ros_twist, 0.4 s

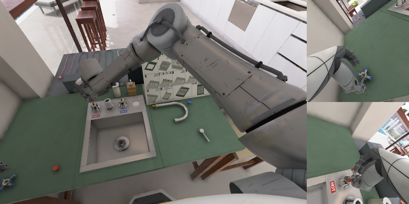R 664 218 966, -1 -1 -100, 71 71 -1, 26, tips 15 28 134, 26 70 135, 7 71 135, -11 47 60. L 352 546 899, 0 0 -100, -98 -17 0, 65, tips 12 -10 134, 26 -91 135, 7 -92 135, -11 -43 71. Base. Head -12 50. Camera 129 -12 1495, 63 -14 -77, -21 -98 0

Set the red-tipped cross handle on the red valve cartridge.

right_twist: {linear: {x: 0.002, y: 0.011, z: -0.030}, angular: {x: 0.00, y: 0.00, z: 0.00}}
right_gripper: {position: 0.012}
right_thumb: {thumb_x: -0.002, thumb_y: 0.000, thumb_z: 0.000}
right_index: {index_x: 0.000, index_y: 0.000, index_z: 0.000}
right_middle: {middle_x: 0.000, middle_y: 0.000, middle_z: 0.000}
right_ring: {ring_x: 0.000, ring_y: 0.000, ring_z: 0.000}
left_twist: {linear: {x: 0.000, y: -0.001, z: 0.000}, angular: {x: 0.00, y: 0.00, z: 0.00}}
left_gripper: {position: 0.065}
left_thumb: {thumb_x: 0.000, thumb_y: 0.000, thumb_z: 0.000}
left_index: {index_x: 0.000, index_y: 0.000, index_z: 0.000}
left_middle: {middle_x: 0.000, middle_y: 0.000, middle_z: 0.000}
left_ring: {ring_x: 0.000, ring_y: 0.000, ring_z: 0.000}
cmd_vel: {linear: {x: 0.000, y: 0.000}, angular: {z: 0.000}}
head: {pan: 0.00, tilt: 0.00}
